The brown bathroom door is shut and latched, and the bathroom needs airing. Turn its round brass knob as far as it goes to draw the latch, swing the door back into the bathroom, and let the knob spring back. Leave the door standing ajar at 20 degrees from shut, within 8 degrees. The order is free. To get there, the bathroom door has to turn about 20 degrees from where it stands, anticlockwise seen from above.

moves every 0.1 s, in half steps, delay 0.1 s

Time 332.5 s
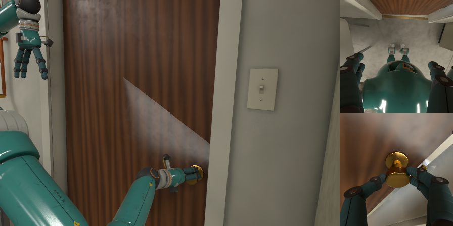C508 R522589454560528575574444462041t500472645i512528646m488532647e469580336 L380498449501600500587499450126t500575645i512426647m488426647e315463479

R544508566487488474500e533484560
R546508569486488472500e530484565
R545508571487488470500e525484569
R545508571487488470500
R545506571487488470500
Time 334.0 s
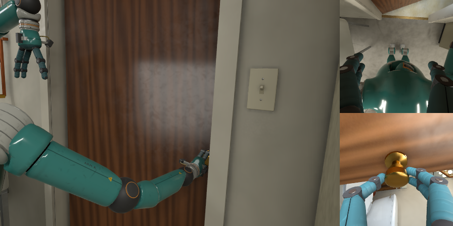C508 R545590504549503587510401498041t500471645i512527646m488530647e471576393 L380498449501600500587499450126t500575645i512426647m488426647e315463479

hold
R512500495501502498500
R512500495
hold
hold
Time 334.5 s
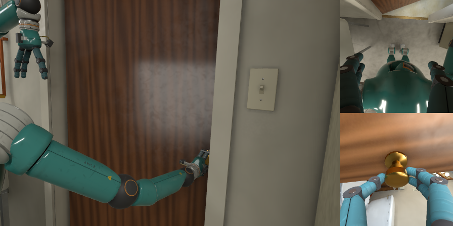C508 R545590505549502587507400498041t500471645i512527646m488530646e470575397 L379498449501600500587499450126t500575645i512426647m488426647e315463479

R511500492t500519494i500487496m500482495
R509500491t500507499i500495499m500494499
Rt500499500i500501500m500501500
R509500491t500498500i500502500m500502500
R508500491t500497500i500503500m500503500
R503500490t500497500i500503500m500504500
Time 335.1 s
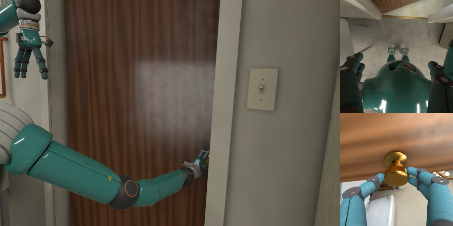C508 R546590504549502587507400498046t500468645i512529646m488532647e470576396 L380498449501600500587499450126t500575645i512426647m488426647e315463479

R491498479t500488500i500514500m500511500
R478498465t500480500i500523500m500519500
R462498445t500479500i500523500m500520500
R449498431
R436498421i500506500
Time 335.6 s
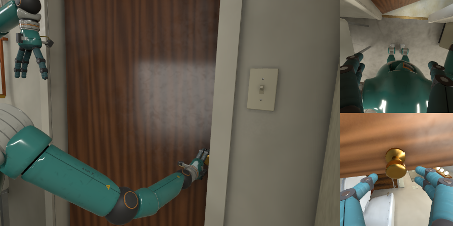C508 R542589496550502587507400498083t500449646i512550647m488549647e472580383 L380498449501600500587499450126t500575645i512426647m488426647e315463479

R429496422t500498500i500502500
R429496426e490512396
R435496436e487508413
R447496452499498497500e483508436
R461498467
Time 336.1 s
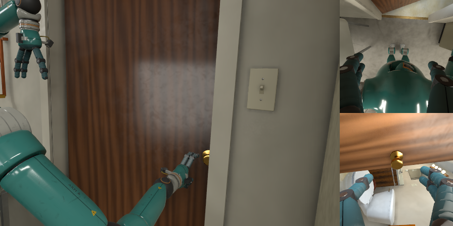C508 R524589475550502587507400498096t500443645i512556647m488556647e470585354 L380498449501600500587499450126t500575645i512426647m488426647e315463479

R480496482500500500500
hold
hold
hold
hold
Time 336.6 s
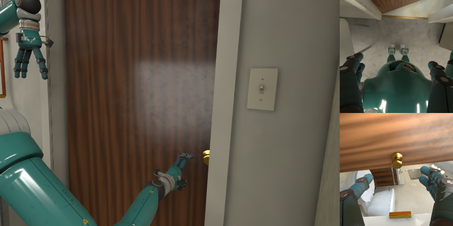C508 R519589470550503587507400499096t500443645i512556647m488556647e468586348 L380498449501600500587499450126t500575645i512426647m488426647e315463479

hold
hold
hold
hold
hold
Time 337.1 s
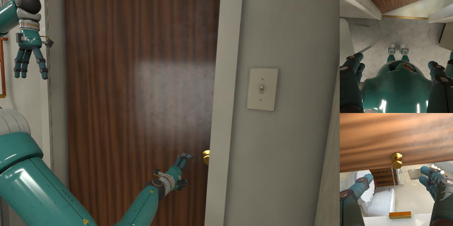C508 R519589471550503587507400499096t500443645i512556647m488556647e468586348 L380498449501600500587499450126t500575645i512426647m488426647e315463479

done
